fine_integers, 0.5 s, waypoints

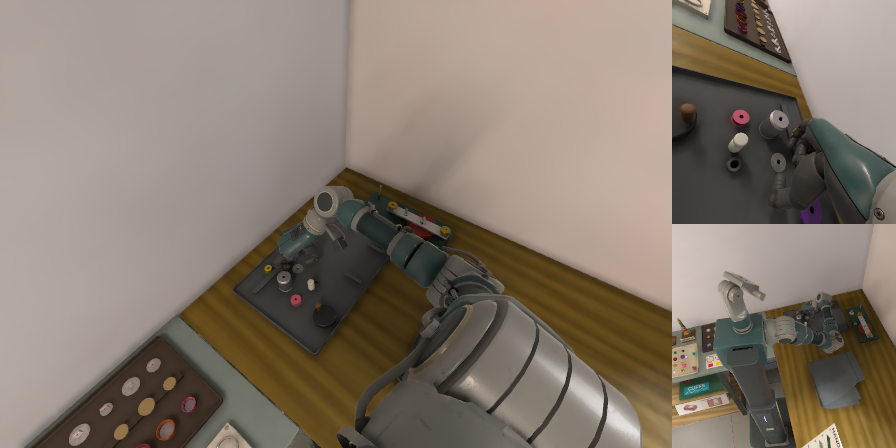R 492 -311 15, 1 0 -100, 48 88 0, 24, tips 17 19 107, 16 74 107, 6 43 74, -10 41 66, -21 39 60. Base. Head -46 48. Camera 108 -62 682, 47 -48 -75, -72 -70 0
49243,-31068,1541,7737,30313,-2,2439,1654,1943,10656,1648,7424,10740,635,4339,7408,-1008,4064,6572,-2117,3904,5956,0,0,0,-7972,8379

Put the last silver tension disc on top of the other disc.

49302,-31061,-366,7731,30278,-30,2405,1659,1969,10582,1620,7468,10720,637,4349,7373,-1013,4072,6568,-2087,3893,5959,9,-10,4,-7968,8381
